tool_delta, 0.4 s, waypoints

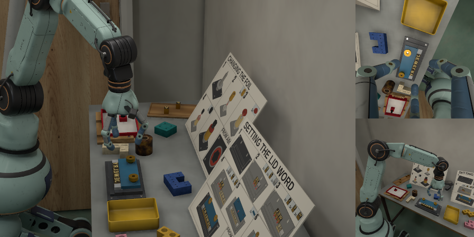R -143 733 1436, 1 100 0, -100 1 8, 70, tips 0 -43 145, 37 21 145, -37 22 146. Base. Camera 901, 1 42 91, 100 -1 0

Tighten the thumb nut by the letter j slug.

done
